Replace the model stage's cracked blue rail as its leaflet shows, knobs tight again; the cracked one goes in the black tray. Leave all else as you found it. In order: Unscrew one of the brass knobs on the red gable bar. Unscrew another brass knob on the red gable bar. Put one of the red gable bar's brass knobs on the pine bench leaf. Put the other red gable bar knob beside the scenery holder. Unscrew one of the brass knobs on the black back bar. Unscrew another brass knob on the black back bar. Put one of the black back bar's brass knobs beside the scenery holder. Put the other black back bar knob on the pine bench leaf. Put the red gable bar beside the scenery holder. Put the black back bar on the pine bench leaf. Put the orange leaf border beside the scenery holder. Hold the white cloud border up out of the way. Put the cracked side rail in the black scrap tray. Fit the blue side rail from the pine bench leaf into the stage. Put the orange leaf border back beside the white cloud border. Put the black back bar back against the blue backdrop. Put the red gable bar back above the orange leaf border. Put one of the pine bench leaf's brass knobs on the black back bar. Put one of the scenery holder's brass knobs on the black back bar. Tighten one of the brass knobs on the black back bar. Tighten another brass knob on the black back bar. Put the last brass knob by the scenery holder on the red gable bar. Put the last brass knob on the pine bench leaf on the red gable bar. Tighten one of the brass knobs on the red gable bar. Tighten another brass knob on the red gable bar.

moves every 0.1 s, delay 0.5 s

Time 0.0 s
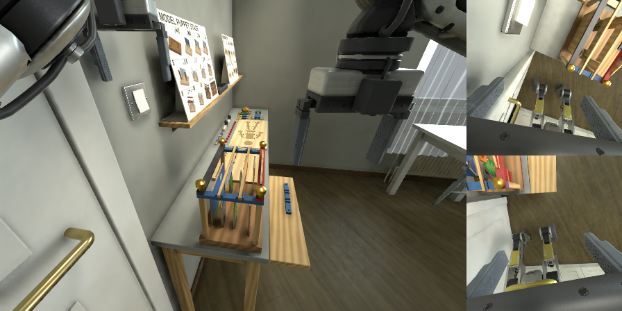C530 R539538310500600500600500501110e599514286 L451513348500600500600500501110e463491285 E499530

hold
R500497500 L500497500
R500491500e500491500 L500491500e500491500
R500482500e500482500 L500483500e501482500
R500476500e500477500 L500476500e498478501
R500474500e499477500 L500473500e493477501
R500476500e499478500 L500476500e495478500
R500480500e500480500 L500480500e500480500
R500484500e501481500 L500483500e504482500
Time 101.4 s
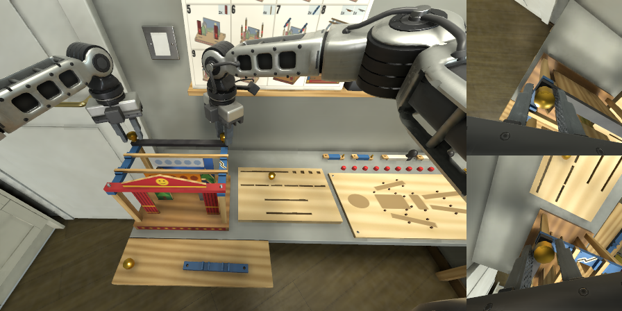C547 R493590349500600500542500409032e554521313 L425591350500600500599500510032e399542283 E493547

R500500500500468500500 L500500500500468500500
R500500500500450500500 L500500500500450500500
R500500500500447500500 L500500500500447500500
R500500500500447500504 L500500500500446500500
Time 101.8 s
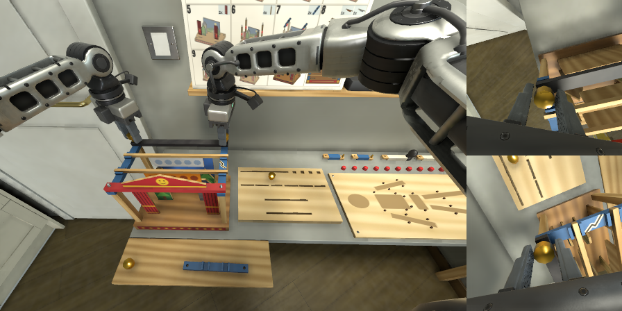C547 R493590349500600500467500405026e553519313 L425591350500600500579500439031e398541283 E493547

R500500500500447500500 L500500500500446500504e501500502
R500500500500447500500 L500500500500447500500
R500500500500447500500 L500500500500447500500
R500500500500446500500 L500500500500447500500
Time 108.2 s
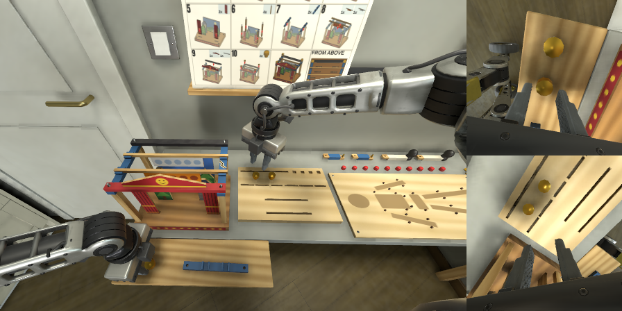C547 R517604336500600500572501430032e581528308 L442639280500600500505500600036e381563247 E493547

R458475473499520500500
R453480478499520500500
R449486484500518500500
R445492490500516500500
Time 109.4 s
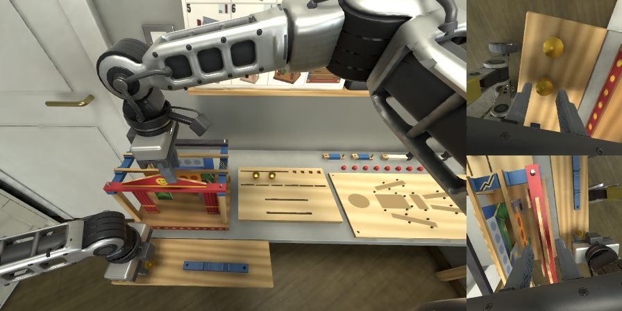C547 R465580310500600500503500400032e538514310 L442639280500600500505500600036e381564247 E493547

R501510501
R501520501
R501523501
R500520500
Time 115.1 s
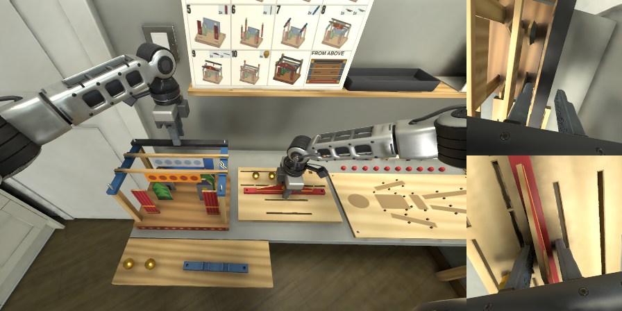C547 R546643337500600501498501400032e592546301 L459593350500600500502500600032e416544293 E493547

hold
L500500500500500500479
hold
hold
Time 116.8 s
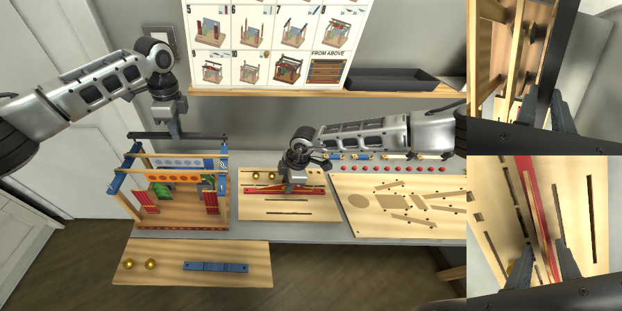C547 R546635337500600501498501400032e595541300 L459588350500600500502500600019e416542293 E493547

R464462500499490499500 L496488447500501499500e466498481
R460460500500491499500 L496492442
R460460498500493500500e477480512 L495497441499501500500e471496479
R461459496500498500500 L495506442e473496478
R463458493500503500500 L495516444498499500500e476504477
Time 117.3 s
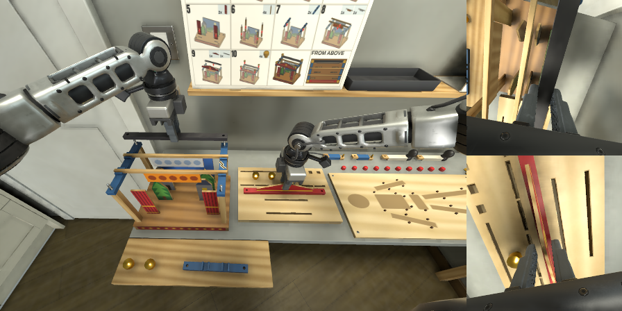C547 R541628337500600501503501400022e593538302 L459584343500600500502500600019e408541290 E493547

R463458490499507500500 L494532452498497500500
R462460488499510500500 L494544463499496500500
R457467488500509500500 L495552474500496500500
R452475489500507500500 L495555482500495500500
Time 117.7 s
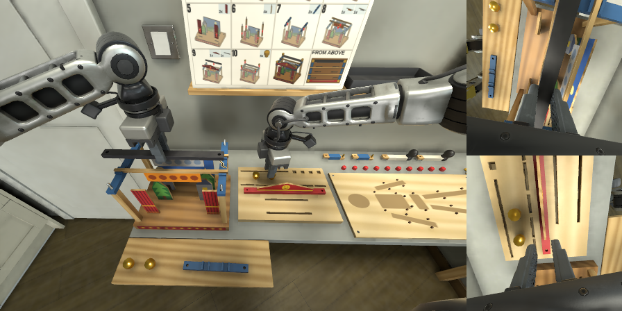C547 R524610337500600501515500401022e583529308 L457581318500600501504499600019e394540280 E493547

R449482489500505500500 L496557486
R447488489 L497558488
R445492490 L498558490500501499500
R445496490 L499557492500503499500
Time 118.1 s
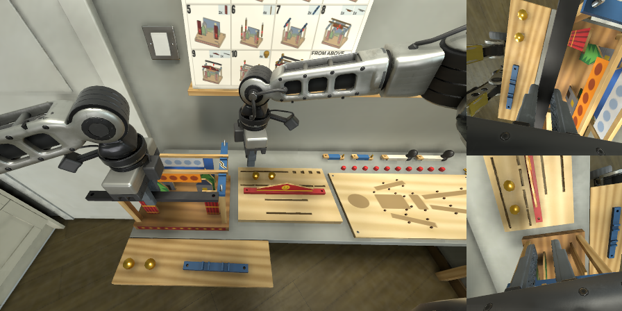C547 R507592332500600500503500400022e572521311 L454597299500600500499500600019e387549270 E493547

R448500491 L500553494501504500500
R454504492500499501500 L501545496501504500500
R466509494 L501533498
R479513496 L501522500500501500500
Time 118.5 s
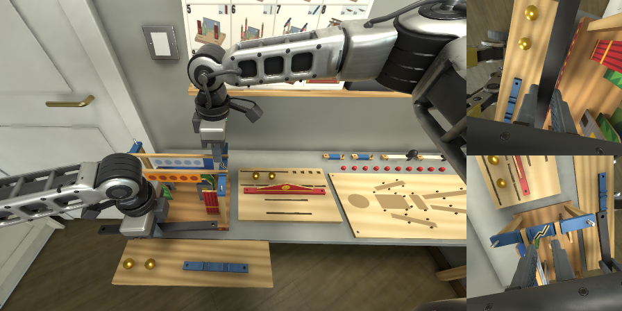C547 R484585327501600500497500400022e550519312 L453622293500600500496500600019e387560264 E493547

R491509499 L501511500
L500503500
R500500501
hold
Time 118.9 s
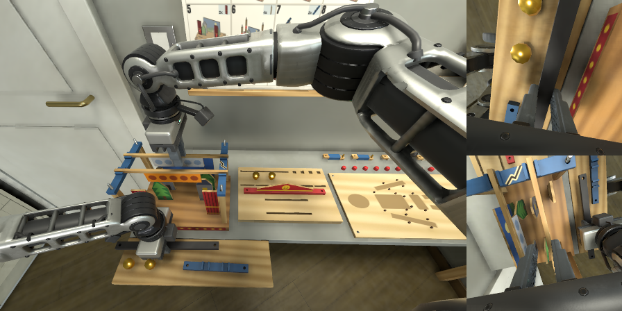C547 R462586323501600500498500400022e531522309 L453644290500600500501500600019e391568261 E493547

R500502500 L500500500500500500515
R500507500 L500500500500500500513
R501513500
R501515500
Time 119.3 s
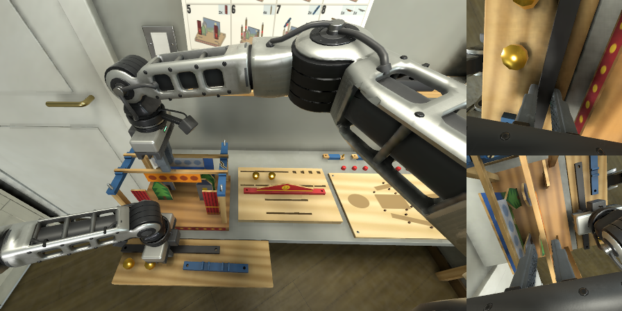C547 R459589323500600500498500400022e529524309 L453648290500600500502500600019e391569261 E493547

R500513500 L500498500
R500508500 L500485500e495491503
R500504500 L499473500
L500479500
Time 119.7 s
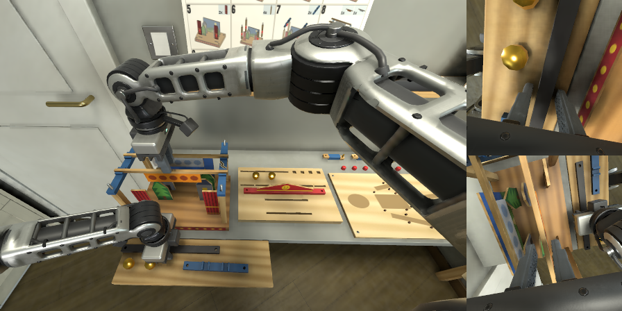C547 R459592323500600500498500400022e529525309 L453648290500600500502500600032e391569261 E493547

hold
hold
R500500500500500500478
hold
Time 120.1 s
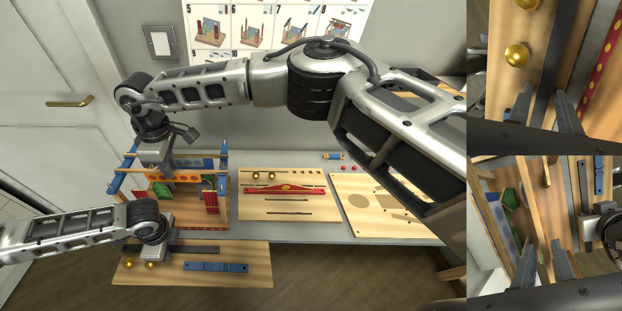C547 R459595323500600500498500400022e528527309 L453642290500600500502500600032e390566262 E493547

hold
hold
R500499500
R500493500
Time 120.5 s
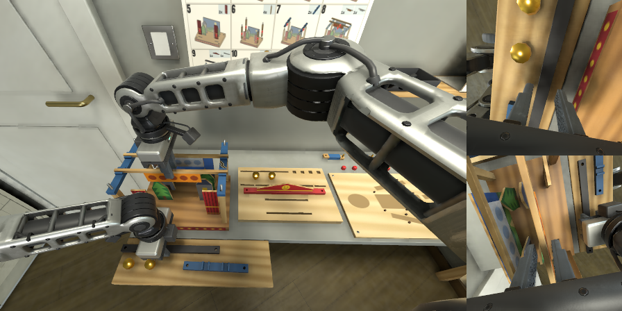C547 R459596323500600500498500400018e528527309 L453640290500600500502500600032e389566262 E493547

R500487500
R500490500
hold
hold
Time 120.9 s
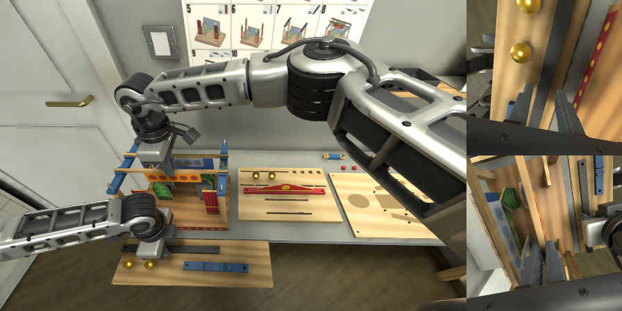C547 R459595323500600500498500400007e528527309 L453640290500600500502500600032e389566262 E493547

hold
R505485500500499500500
R512470500500498500500e514478502
R528464501500496500500e530473505
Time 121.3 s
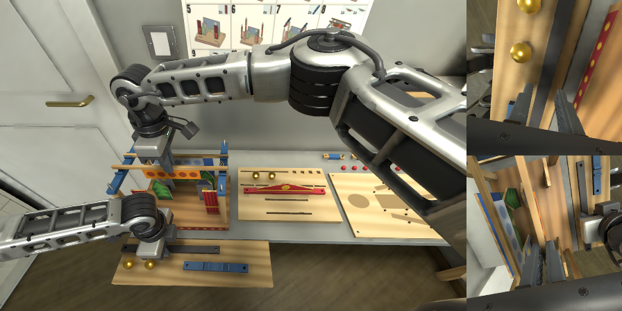C547 R459592323500600500498500400007e529526309 L453640290500600500502500600032e390566262 E493547

R544467502500493499500e545478507
R554474502499492500500
R559484500499492500500
R561493498500495499500
R562500496 L500498501500500500490
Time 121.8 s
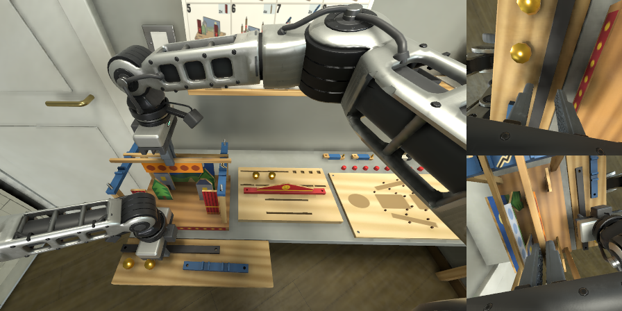C547 R465581323500600501502501400007e536518310 L453640290500600500502500600032e390565262 E493547

R562508493499502499500 L500486507500501500500
R561514490499505499500 L501471514500502500500
R559519489499507499500e553508481 L502458521500502500500
R556524488499509500500e550510477 L503450526500503500500
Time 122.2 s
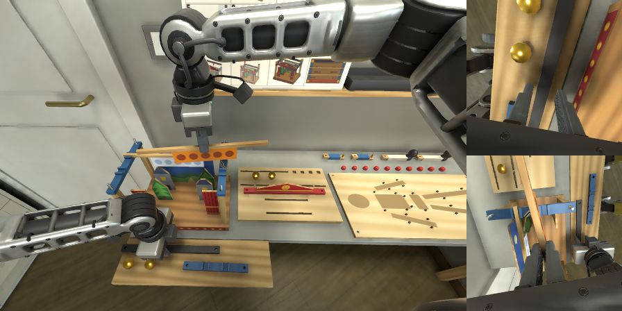C547 R490573323500600501512501401007e561513311 L453640290500600500502500600032e389566262 E493547

R553530489500509500500 L504447529500503500500
R549536491500507500500 L504448530500503500500e506477521
R541543494500505499500 L504449532500501500500e509476522
R533550497500503499500 L505449534499499500500e513477523
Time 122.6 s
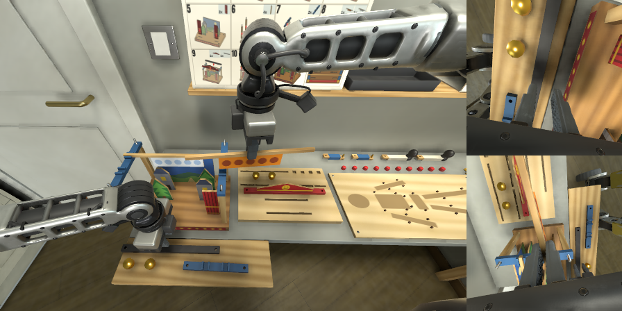C547 R516579319500600500506500400007e586516305 L453629296500600500504500600022e389561265 E493547

R523556500500500500500 L507452537499496500500
R515558503500498500500 L508456540500494500500
R509556505500498500500 L507467544
R506550504500498500500 L505480544500498500500
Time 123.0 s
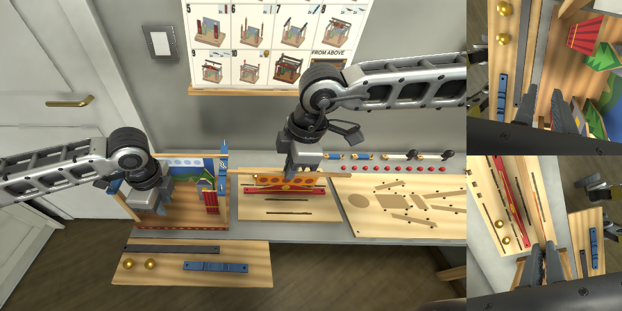C547 R537594315500600500495500400007e604523294 L455605309500600501507499600022e391551274 E493547

R504538503 L502498533
R502525501501499500500e494510504 L501512520501501500500
R501512500e496503503 L500513509
R500503500
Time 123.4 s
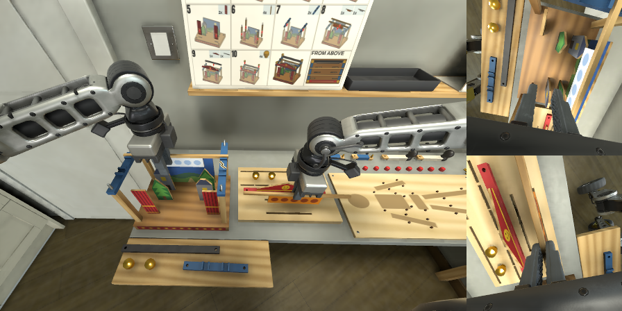C547 R545619316500600500496500400007e606534293 L458587327500600500501500600022e400543285 E493547

hold
hold
R500501500
R500503500
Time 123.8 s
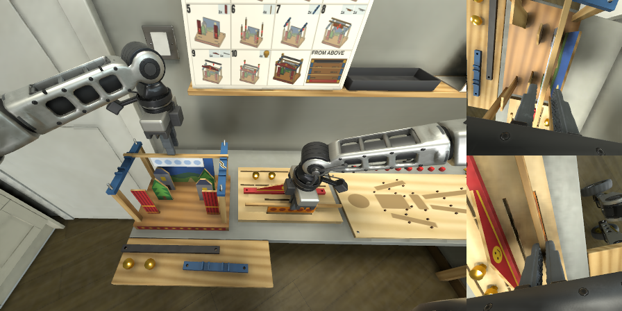C547 R546631317501600500498500400007e604539294 L459588337501600499502501600022e406543288 E493547

R500505500
R500505501
R500505500
R500505500
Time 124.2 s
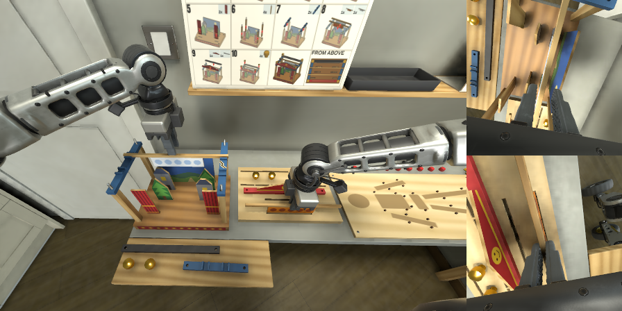C547 R546632317500600500498500400007e603539294 L459588337500600500502500600022e406543288 E493547

R500506500500500500500
R500499500
hold
R500497500
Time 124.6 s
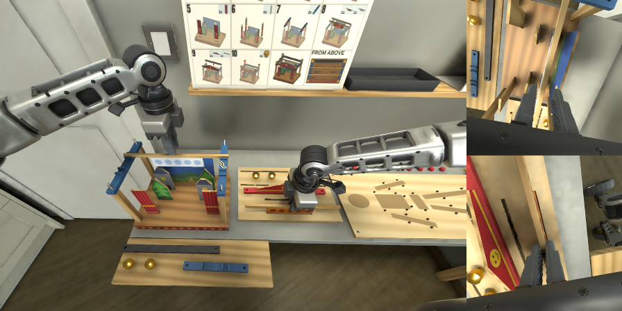C547 R546634317500600500498500400007e603540295 L459588337500600500502500600022e406543288 E493547

hold
hold
hold
R500496500 L500507500
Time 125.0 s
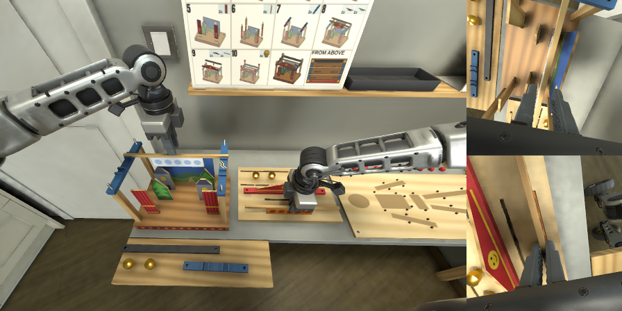C547 R546634317500600500498500400007e603540295 L459589337500600500502500600022e406543288 E493547

R500493500 L500514500
R500495500 L500516499
R500498500 L501513500
L500508500
L500504500
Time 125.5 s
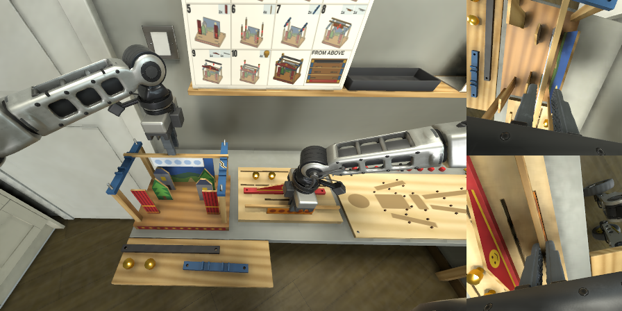C547 R546633317500600500498500400007e603540294 L459590337500600500502500600022e406543288 E493547

hold
hold
L500500500500500500478
hold
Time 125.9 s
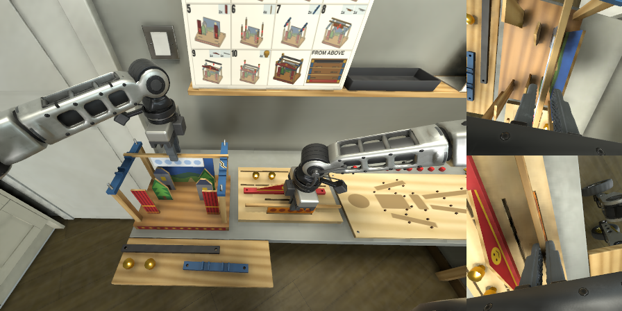C547 R546632317500600500498500400007e604539294 L459595337500600500502500600022e406546288 E493547

hold
hold
L500498500
L500492500
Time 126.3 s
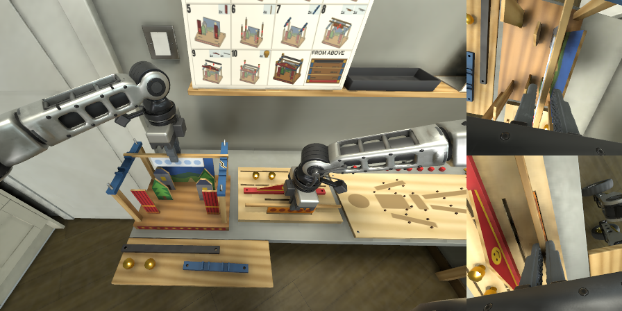C547 R546632317500600500498500400007e604539294 L459596337500600500502500600014e406546288 E493547

L500487500
L500491500
L500497500
hold
hold
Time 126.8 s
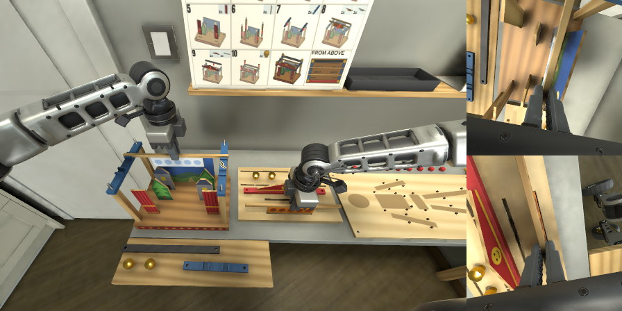C547 R546632317500600500498500400007e604539294 L459595337500600500502500600007e406546288 E493547

R500501500
R500503500
R500505500
R500505500
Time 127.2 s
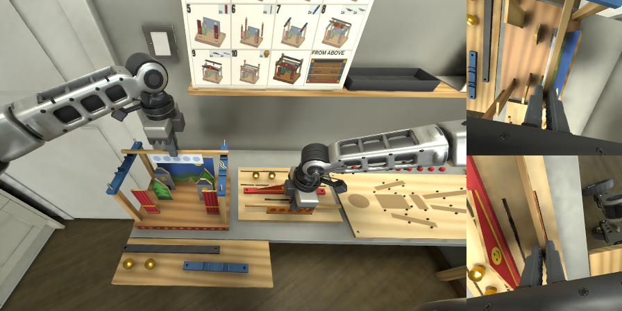C547 R546632317500600500498500400007e604539294 L459592337500600500502500600007e406545288 E493547

R500505500
R500506500
R500506500
R500505500
R500505500
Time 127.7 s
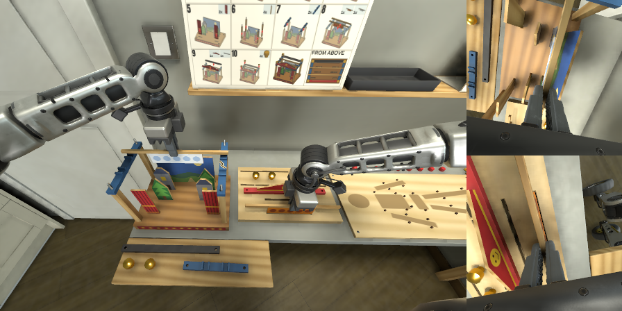C547 R546633317500600500498500400007e603540294 L459592337500600500502500600007e406545288 E493547

R500506500
R500504500
R500500500
hold
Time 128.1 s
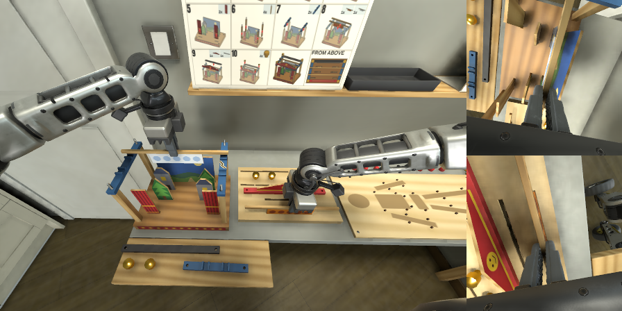C547 R546636317500600500498500400007e602542295 L459592337500600500502500600007e406545288 E493547

hold
hold
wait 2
R500500500500500500515 L494485499
L485470498
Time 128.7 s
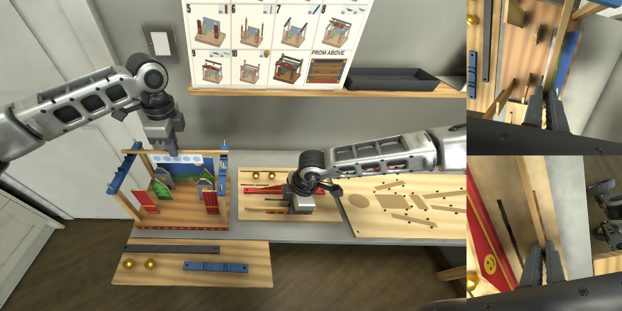C547 R546637317500600500498500400007e602542295 L459592337500600500502500600007e406545288 E493547

L469465495500499500500
R500498500 L455469491
R499485500 L448481488
R498470500500502500512 L448494486500501500500
R489463503500511500500 L457501487
R478461507500521500500 L469502491e483497481
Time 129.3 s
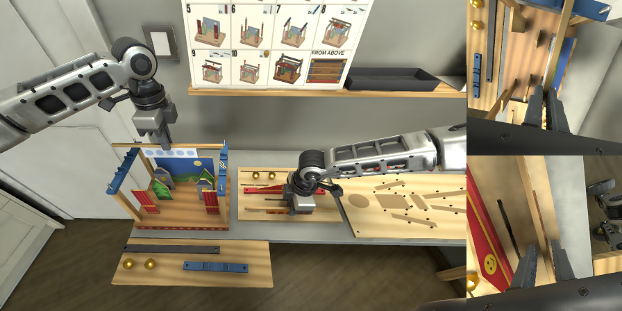C547 R546637317500600500498500400022e602542295 L452582336500600500501500600007e401540286 E493547

R470459509499528500500 L484502496e492496491
R466457510499532500500
R464457510500534500500
R463458510500534500500e473482518 Le500500500
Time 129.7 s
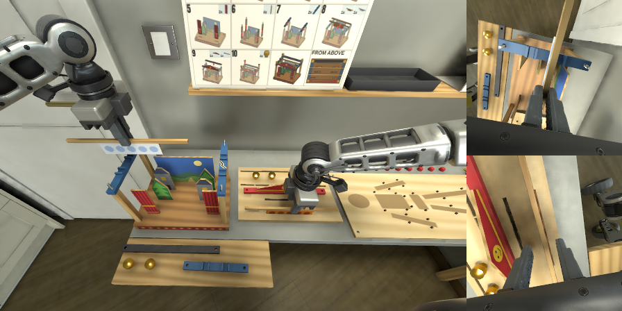C547 R544626318500600500491500400034e604538294 L430577330501600501502499600007e388539274 E493547

R461460509500534500500e469481518
R459461509500535500500e465482517
R457465508500536500500
R454471508500536500500
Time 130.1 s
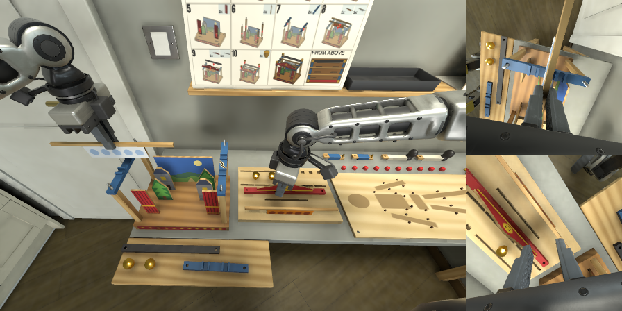C547 R530607322500600500447500415034e596532301 L426577329500600500502500600007e386538271 E493547

R454482509500534500500
R458495508500531500500
R471508506500522500500
R483514504500513500500
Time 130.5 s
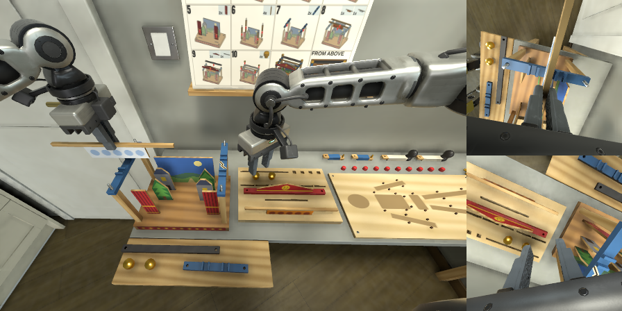C547 R512590325500600500411500454034e581524308 L426577329500600500502500600007e386538271 E493547

R493511502
L500500500
R500500500501500501500
hold
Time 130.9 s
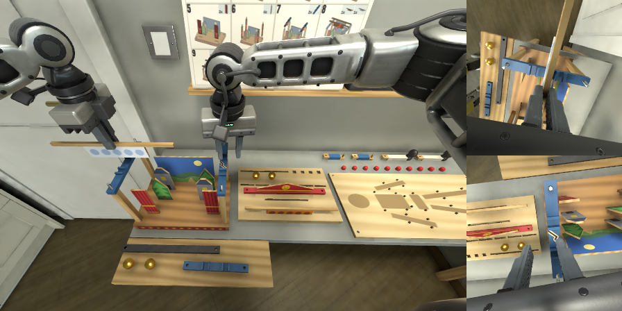C547 R494587329501600499400500496034e564523312 L426577329500600500502500600007e386538271 E493547

R500500500
R500502500
R501508500
R501514500
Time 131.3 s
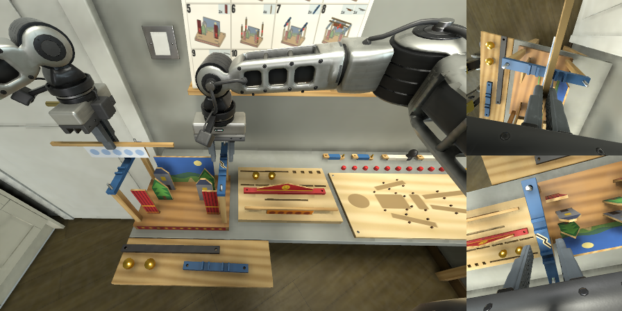C547 R492590329500600500400500502034e562524313 L426577329500600500502500600007e386538271 E493547

R500516500
R500514500
R500509500
R500504500
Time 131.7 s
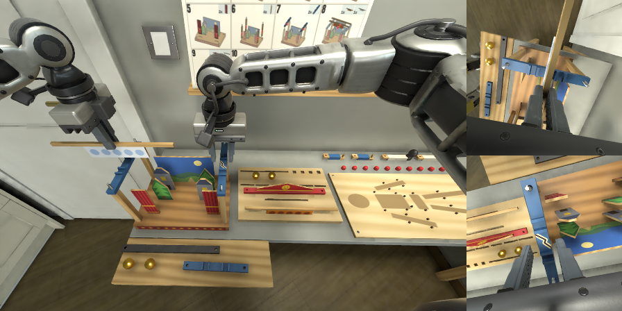C547 R493591329500600500400500502034e562525313 L426577329500600500502500600007e386538271 E493547

hold
hold
R500500500500500500477
hold
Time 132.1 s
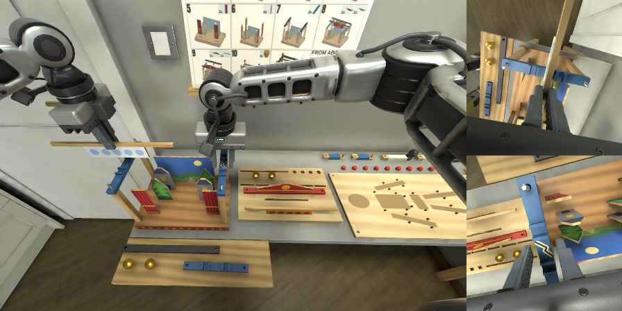C547 R493597329500600500400500502034e562528313 L426577329500600500502500600007e386538271 E493547

hold
hold
R500498500
R500490500
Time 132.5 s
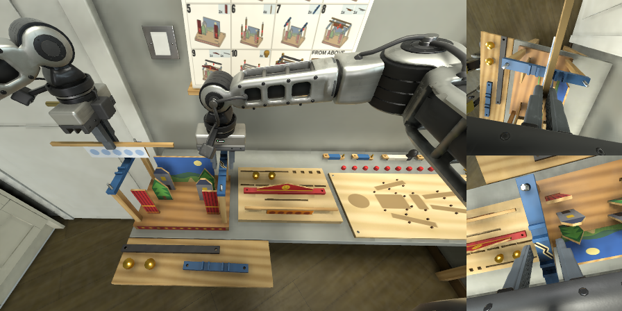C547 R493597329500600500400500502020e562528313 L426577329500600500502500600007e386538271 E493547

R500482500
R500477500
R500478499
R500486500
hold
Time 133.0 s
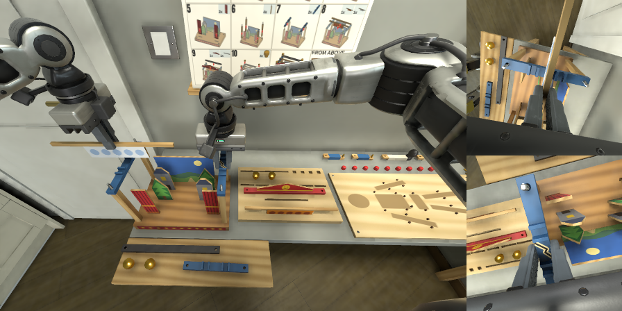C547 R493597329500600500400500502019e562527313 L426577329500600500502500600007e386538271 E493547

hold
hold
R510491503500496499500
R522482507500491498500
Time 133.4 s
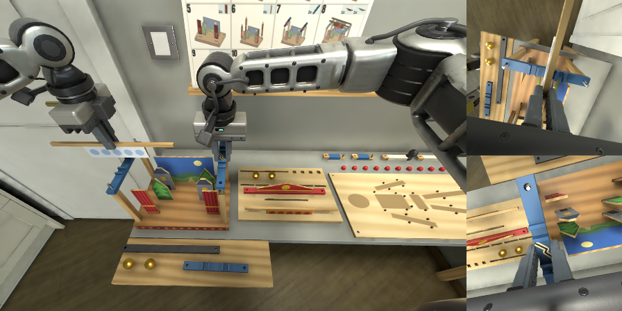C547 R492587329500600500400500502019e562523313 L426577329500600500502500600007e386538271 E493547

R535477513500485497500
R545476516500480496500
R550476517500478496500
R552477517501477496500e535487486
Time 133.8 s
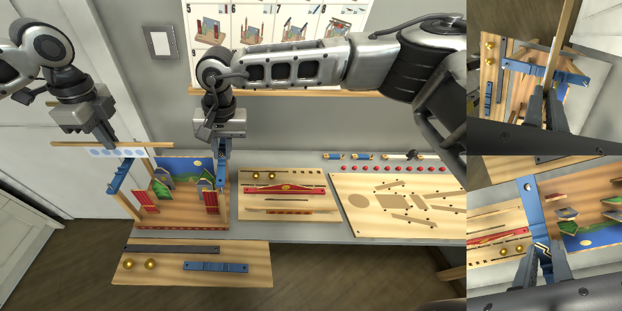C547 R494586330501600500400501499019e564523312 L426577329501600500502500600007e386538271 E493547

R552478517502476496500
R552478517502476496500
R552478517502476497500
R552479517501476497500
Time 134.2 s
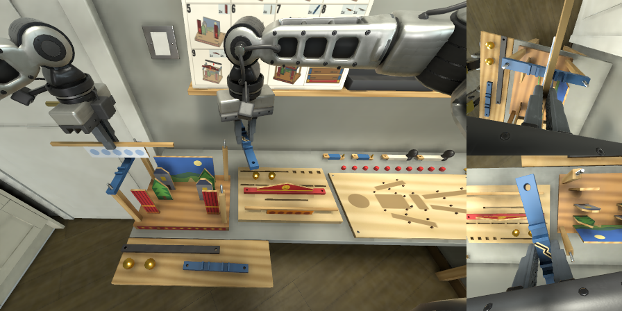C547 R512575336505600501404505472019e577518309 L426577329501600500502500600007e386538271 E493547

R552480516502475497500
R552480515502475498500
R552479515502475498500
R552480516502475498500
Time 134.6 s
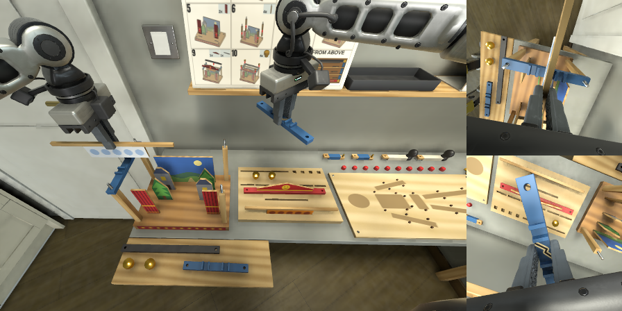C547 R536565344508599507421511440019e592514301 L426577329501600500502500600007e386538271 E493547

R552480517503475499500e518498482
R552481518503476499500
R551482519503477499500
R550484522504479499500
